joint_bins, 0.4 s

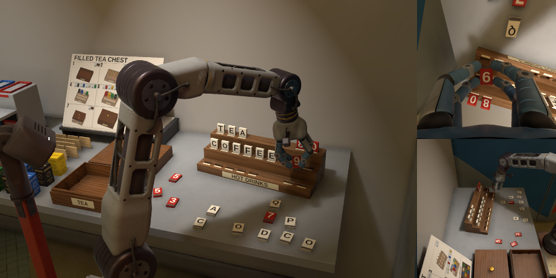R joints 38 10 97 0 59 -134, 741 -336 908, 19 -15 -97, -9 98 -17, 15, tips 18 -16 145, 18 15 146, -18 19 147, -18 -21 147. Torso joints 135. Base. Camera -333 -499 1510, 83 34 -44, 35 -94 -6

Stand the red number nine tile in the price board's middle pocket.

133 120 157 199 68 118 31 128 128 128 128 128 128 128 128 128 128 128 128 128 128 128 128
